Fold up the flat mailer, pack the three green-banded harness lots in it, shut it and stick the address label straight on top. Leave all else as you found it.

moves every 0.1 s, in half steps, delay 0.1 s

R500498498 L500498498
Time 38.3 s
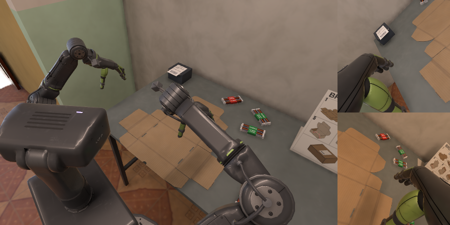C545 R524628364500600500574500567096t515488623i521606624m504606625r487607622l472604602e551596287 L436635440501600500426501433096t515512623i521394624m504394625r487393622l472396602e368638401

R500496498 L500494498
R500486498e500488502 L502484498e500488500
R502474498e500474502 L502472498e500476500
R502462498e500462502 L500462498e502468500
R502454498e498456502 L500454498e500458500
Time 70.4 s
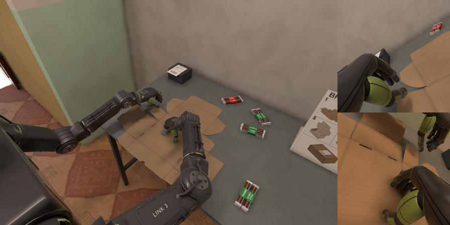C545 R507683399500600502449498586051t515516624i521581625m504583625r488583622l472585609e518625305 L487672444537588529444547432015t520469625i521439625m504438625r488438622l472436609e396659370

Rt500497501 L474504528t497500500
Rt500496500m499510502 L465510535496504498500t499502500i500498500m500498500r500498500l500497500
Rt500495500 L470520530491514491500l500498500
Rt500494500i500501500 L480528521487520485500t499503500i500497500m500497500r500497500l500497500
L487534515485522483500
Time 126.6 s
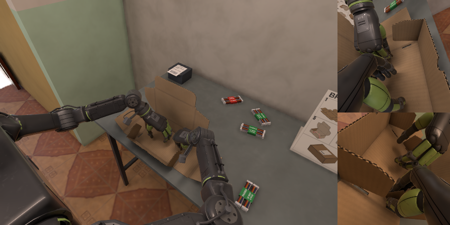C545 R520683382517596521424499565000t517541623i520553625m505550623r488546621l472550609e532623285 L490675391501600500405501530054t515486625i521418626m504417626r487417622l472415610e397644385

L484434497500496500500m500501500r500501500
L455418486498486500500
L423408480498476500500i500501500m500501500l500501500
L401414478498466500500
L398436490498456502500t500499500m500501500r500501500
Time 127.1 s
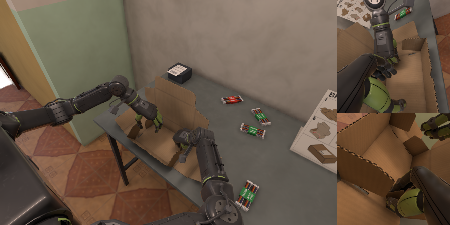C545 R520683382517596521424499565000t517541623i520553625m505550623r488546621l472550609e532623285 L476653387502600500401502514055t515488625i521419626m504418626r488418622l472416610e385640390

L407466515496450502500
L411488539496442500500t500498500i500501500l500501500
L403498563496430500500t500499500m500501500
L398500576498422500500t500498500r500501500
L397502584498420500500t500499500
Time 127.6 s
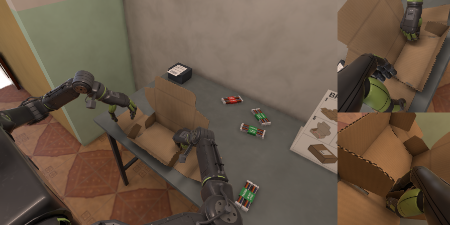C545 R520683382517596521424499565000t517541623i520553625m505550623r488546621l472550609e532623285 L449648398503600500410503457052t515487625i521420626m504419626r488419622l472417610e359638389

L405502585498426498500t500498500i500502500m500501500r500501500
L422504580498438494500t500500499i500501500
L444520578499448486500m500501500r500501500l500501500
L468546582502456474500
L489572587507462460500t500499501i500501500m500501500r500501500
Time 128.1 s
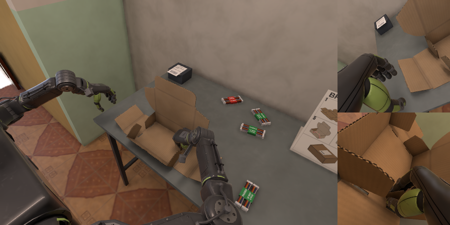C545 R520683382517596521424499565000t517541623i520553625m505550623r488546621l472550609e532623285 L431651418513599502444509417050t515486624i521421626m504420626r488420622l472418610e343634384

L507594593512468449500t500499501
L510588575512476455500
L507550539508486477500
hold
L506502500
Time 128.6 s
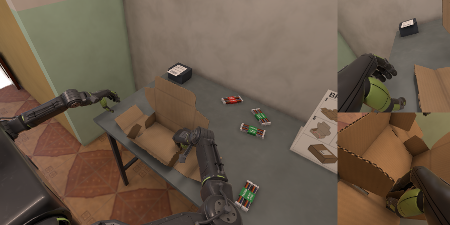C545 R520683382517596521424499565000t517541623i520553625m505550623r488546621l472550609e532623285 L432668435542590515469529409049t515485625i521421626m504421626r488421622l472418610e339648369

hold
L504514500500502494500t500501500i500499500m500499500r500499500
L504542498499502482500
L502560494500502476500
L502560494498502478500
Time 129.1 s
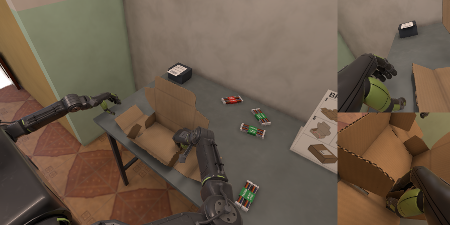C545 R520683382517596521424499565000t517541623i520553625m505550623r488546621l472550609e532623285 L432674435549586514471532410050t515485625i521421626m504420626r488420622l472418610e339650365

L506546496497504484500
L512528495497504490500
L519512489
L525498484
L528484480
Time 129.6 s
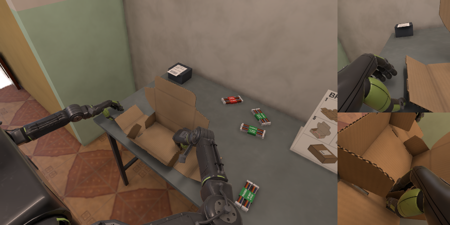C545 R520683382517596521424499565000t517541623i520553625m505550623r488546621l472550609e532623285 L436682432559580512472533410050t515486625i521421626m504420626r488420622l472418610e340655359

L525468482
L525468486498500500500
L525488484498502498500
L527512482498502496500
L527526482498502496500
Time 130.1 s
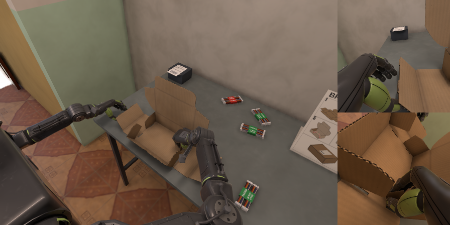C545 R520683382517596521424499565000t517541623i520553625m505550623r488546621l472550609e532623285 L442678427560579510472533410050t515486625i521421626m504420626r488420622l472418610e344658357

L525526484498502496500t500501500
L523520486t500501499
L519514487
L517502491
L512490495500502500500t501500500
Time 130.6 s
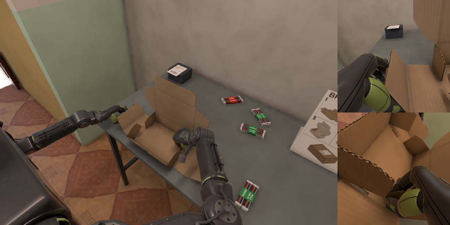C545 R520683382517596521424499565000t517541623i520553625m505550623r488546621l472550609e532623285 L447682423562578509472533410051t514486624i521421626m504420626r488420622l472418610e348662354

L510480497500504500500
L510474495500504500500
L511474493500504500500t503500501
L515478491498506498500m500501500r500501500
L519480489496508496500t504500501
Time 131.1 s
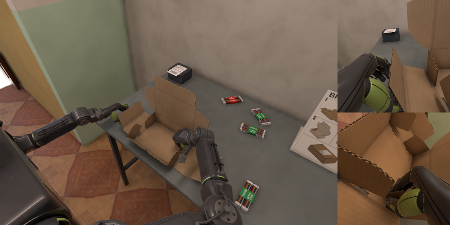C545 R520683382517596521424499565000t517541623i520553625m505550623r488546621l472550609e532623285 L449677421562578507468533411050t513485624i521421626m504420626r488420622l472418610e348661356

L523482486496508494500t505501501
L529486482499510492500t507502500
L534492479499510492500t508503500
L540498473498512494500t510504501
L544502471498512496500t511505501
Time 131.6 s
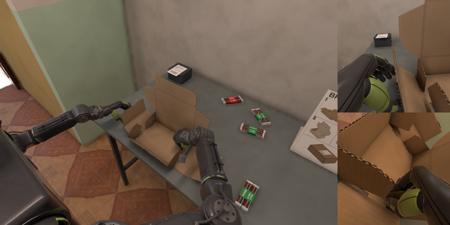C545 R521683382518596521424500565000t517541623i520553625m505550623r488546621l472550609e532623285 L454672418567575501462534414046t510482623i521420626m504421626r488421622l472418610e347658360

L545506469498512496500t512507502
L536494479502512496500t507503500
L530492478502512498500t504502500i500501500
L523492484502510500500t502501500
L515496491t501501500
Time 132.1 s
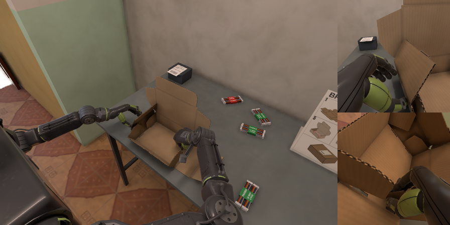C545 R521683382517596521424499565000t517541623i520553625m505550623r488546621l472550609e532623285 L464671411568573493452536420051t519487625i521421626m504421626r488421622l472418610e352658364

Lt501501500
Lt500501500
L500500500
L498500498500502500500t499503500i500497500m500497500r500497500l500497500
L493502491498508504500t499504500
L487504487496512506500t499507500i500495500m500495500r500495500l500495500
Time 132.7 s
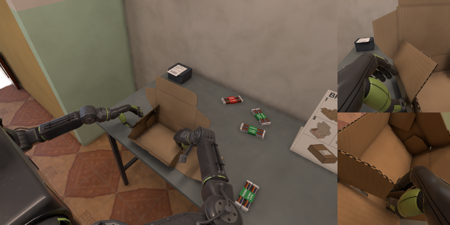C545 R521683382517596521424499565000t517541623i520553625m505550623r488546621l472550609e532623285 L464671409567574490449535421055t517489624i521418626m504419626r488418622l472416610e350656366

L485504485496512506500t499504500
L487502485498510506500t498504500i501495500m500495500r500495500l501496499
L487502485498510504500t499501500
L489502485496508504500t499504500i501494499m500495500r500495500l500496499
L489502485i501495499
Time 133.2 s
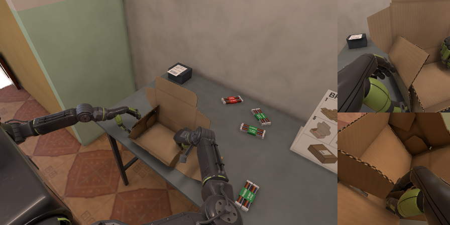C545 R521683382517596521424499565000t517541623i520553625m505550623r488546621l472550609e532623285 L460672405563576483442531425066t515494625i521411626m504413626r488413622l473411609e345651370

L491502485498504502500t500505500i501494499m500495500r500495500l500496499
L491500485i500496500l500497499
L491498485498500500500t500505500i500495500m500494500r500495500l500496498
L491500485i501497500
L491500487498500500500t500505500i501495500m500495500r500495500l500495498
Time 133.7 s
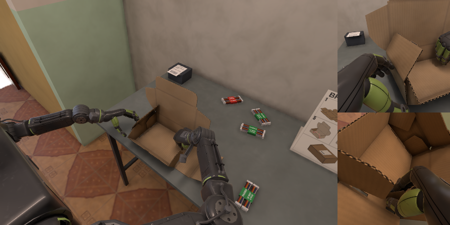C545 R521683382517596521424499565000t517541623i520553625m505550623r488546621l472550609e532623285 L457672401562576480441529425083t515501625i521401624m504405626r487405622l473407608e341649368

L491500487498498500500
L493500487498496500500t500505500i501496500m500495500r500494500l499493497
L497500486496496500500
L503500486496492498500t500504499i501499500m500496499r500496500l500497498
L507500487498484496500
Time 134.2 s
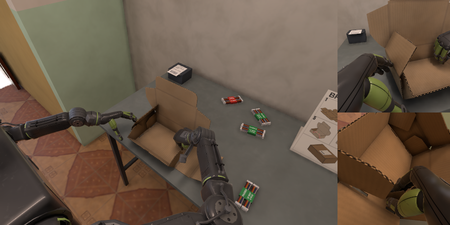C545 R521683382517596521424499565000t517541623i520553625m505550623r488546621l472550609e532623285 L456672397563575481444527422096t515507624i521394624m504399625r487398622l472399604e340652363

L515496485506474494500t500499500i500505502m500501500r500501500l500499500
L527490482519464493500t500499500i500506502m500501500l499499499
L533486485530464496500t500496501i500506502r500504500l499501500e581576384
L535484491538480505500t500491502i500506502m500502501e568544427
L533488495537494515500t500486502i500508501m500504500r500505500l500503502
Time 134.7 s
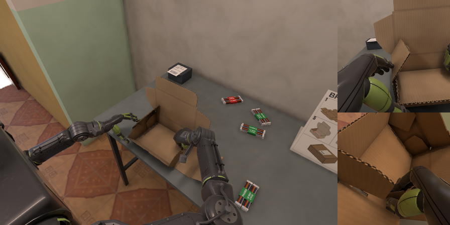C545 R521683382517596521424499565000t517541623i520553625m505550623r488546621l472550609e532623285 L462670394566574512465545418090t515504625i520399626m504400625r487401622l472401605e355669339

L530494496530500524500t500483502i500509502m500505501
L529498494524502530500t500486501i500507501m500504500
L529498492517502533500t501494500i501505500r500502500l501503501
L531502492511504541500t501506499i501501499m500499499
L533506493506508547500m500499500r500503500l500502501
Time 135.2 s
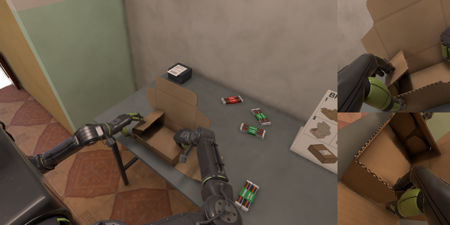C545 R521683382517596521424499565000t517541623i520553625m505550623r488546621l472550609e532623285 L468669393544585528451549428070t515491626i520407626m504405626r487405622l473405607e368672343

L526510496504504550500t500503499i501500500m500501500r500503500l500501501
L516512501504494552500t500498499i501502500e581490542
L506512506506484551500t500495500i500503500e574482550
L495512514508476547500t500493500i500504500m500504500r500502500l500502501e564476553
L490516519503476540500t500491500i500506500m499506500r500503500l500503501e557480539
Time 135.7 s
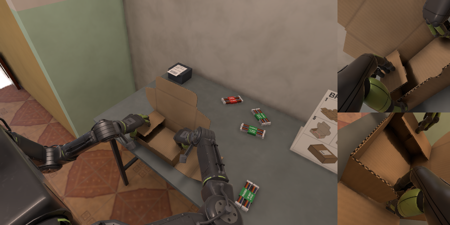C545 R521683382517596521424499565000t517541623i520553625m505550623r488546621l472550609e532623285 L471670393505594534439530426073t515494625i521407626m505404625r488408622l472407608e384669353

L492524521489486533500
L492528519482494527500t500489499i498509500m499507500r500502500l500502501
L491532517t500488500i498510501r500502500
Ri499475487m500492496 Lt500486499i499511501m500508501l500502500
L489534513t501485499i499512501m501509501r500502500
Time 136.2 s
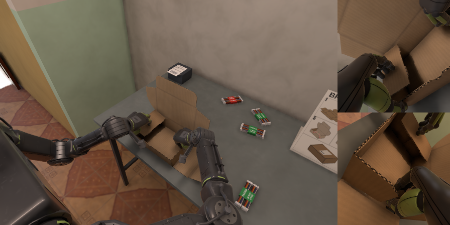C545 R521682382517596522424499565000t517542623i520554626m505550623r488546621l472550609e532623286 L471670394488594533440519422072t515492625i522406625m503405624r488412622l473411609e395665359

Ll500501500
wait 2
R500520496
R500512496
R500506498
R498500498t503529484i499480491m500494497r500498499
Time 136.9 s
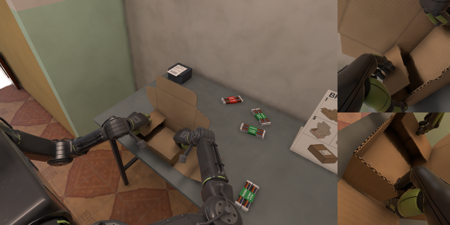C545 R521682382517596521424499565000t517542623i521554626m504551623r488547621l472550609e532623286 L471670394488594533440519423072t515493625i522406625m504405624r488413622l473412609e395665359

Rt501511496i499493498m500498499r500499500
R498502500t500499500i500501500m500501500r500501500l500501500
Rt501497500i501503500m500503500r500503500l500504500
Rt501496500i500505500m500504500r500503499l499505500
Rt500491500i500509499m500510501r500514500l499510500
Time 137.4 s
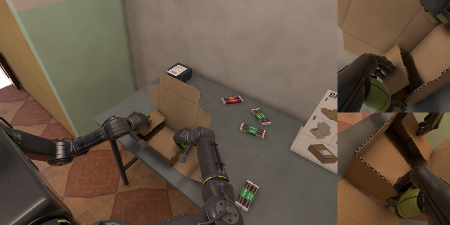C545 R521682381517596520424500565002t517539623i520557626m504553623r488550622l472553609e533622285 L471670395488594533440519422072t514492625i522406625m503405624r488413622l473412609e395665359

Rt499490501i501507499r499513500l500511500 Lt501486498i500511500m500512500r500505500l500504500
Rt498494501m500506501r500510500 Lt501489498i500509499m500514500r500508500l500508500
R500496500t499496501i501505500m500505501r500507500l501508500 L492522503490496505500m500514500r500509501l500508500
R496478498 L490522501t500497499r500510501l500506500
R492458493t500496500i500506500m500505500r500505500l501506500 Lt500499500l500504500
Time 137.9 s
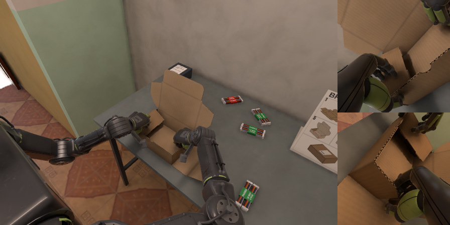C545 R521681381517597520424500565022t515528624i521567625m504565625r487566621l472567609e533622285 L470671396484593532440516421044t515477624i521425625m504412625r486416621l473421609e396665359

R492442493i500503500m500504500 Lt500501500i500499500m500510500r501510500l500503500
R495436492t500495500i500503500m500505500r500505500l500505500e517462489 Lt500501500l500502500
R499428492 Lt501502500i500498500r501510500l500502500
R499424486500504500500t500496500i500502500m500503500r500504500l500503500
R489428459498514506500t500498500 Lt501502501
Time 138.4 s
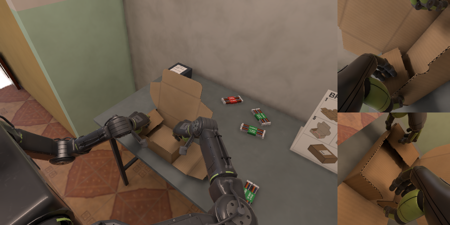C545 R520665379517596520424500565032t515523624i521571625m504571625r487571621l472573609e536614282 L470671396484593531440516421045t515480624i521424625m504417625r487419622l473424609e396665359

R480438428495530512500t500498500i500502500m500502500r500502500l500502500 Li500499501
R481452406495546516500
R490468401496558520500t500498500i500502500m500502500r500501500l500502500
R513482417498564524500 Lr501508500
R533494440502564524500t500498500i500502500m500502500r500502500l500502500
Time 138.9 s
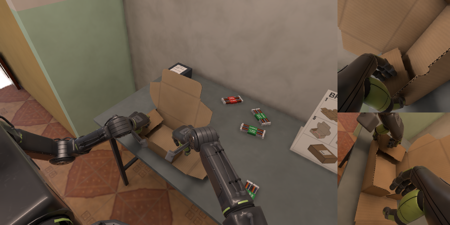C545 R517653357510599513454493589038t515521624i521573625m504573625r487574621l473576609e543607261 L470671396483594531440516421047t515482625i521422626m504418625r486419622l472425609e396665359

R544500451506564525500e494496417 Lr501508500
R546502451508568527500t500498500i500502500m500502500r500502500l500502500e491496415 Lr501508500l500501500
R546500449512570525500e486494419
R544502449514572523500t500498500i500502500m500502500r500502500l500502500 Lm500501501
R538502455514568521500
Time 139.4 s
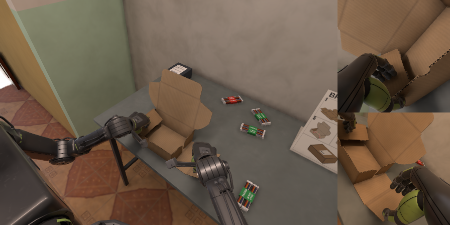C545 R530653341495598522524480595043t515518624i521576625m504576625r487576621l472578609e540606233 L470671396483594531441515421046t515483625i521422626m504421625r486420621l472426609e396665359

R537504461517564519500t500498500m500502500r500502500l500502500
R546516476517560513500
R557532494517556509500t500498500i500502500r500502500l500502500
R577558522517554507500m500501500
R587572539518548505500
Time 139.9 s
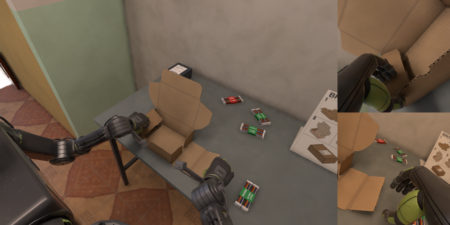C545 R545660338499592539571473565048t515516624i521578625m504578625r487579621l472581609e537611228 L470671395483594531441515421046t515483625i521422626m504421625r487420621l472426609e396665359

R560550531512530503500
R521518514504512500500
hold
hold
hold
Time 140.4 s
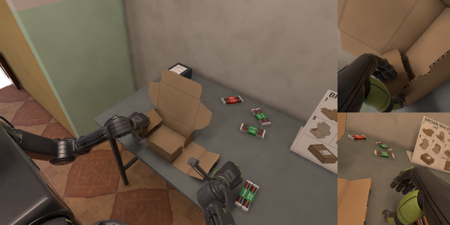C545 R554667342503590544580471553048t515515624i521579625m504579625r487579621l472581609e537617232 L470671396483594531441515421046t515483625i521422626m504422625r487421621l472426609e396665359

hold
R496498502
R496496502
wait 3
R482452525490472497500i500499500m500499500r500499500l500499500
R466410548478446494500t500501500i499500500m501500500r500498500l500498500
